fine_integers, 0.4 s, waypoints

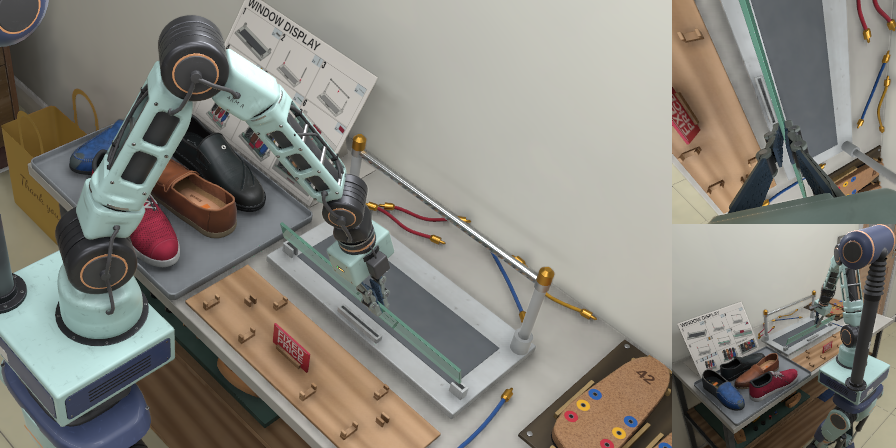R 442 -245 114, 30 -14 -94, 95 0 30, 5. Base. Camera -500 -941 1380, 55 48 -68, 72 -69 10
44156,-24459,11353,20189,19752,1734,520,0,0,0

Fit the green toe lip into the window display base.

45374,-24484,10120,19930,19509,2182,0,-11,3,0
